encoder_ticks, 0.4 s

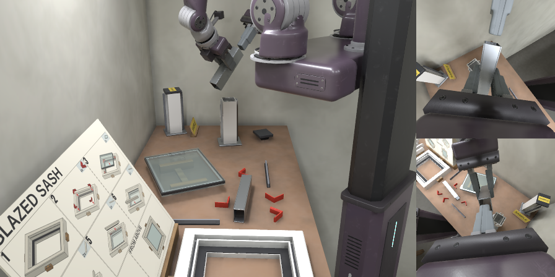R joints 3 16 19 125 73 47 20, 366 -47 362, 7 70 -71, 100 0 10, 0. L joints -1 17 36 113 84 45 11, 372 24 311, 8 -71 -70, -99 -1 -10, 29. Torso joints 929. Base. Camera -478 969 579, 65 -65 -38, -71 -70 -3
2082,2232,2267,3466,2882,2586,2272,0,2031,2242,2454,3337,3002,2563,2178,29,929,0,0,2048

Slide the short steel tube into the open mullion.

2082,2230,2268,3468,2882,2586,2269,0,2031,2241,2452,3338,3000,2564,2180,0,929,0,0,2048
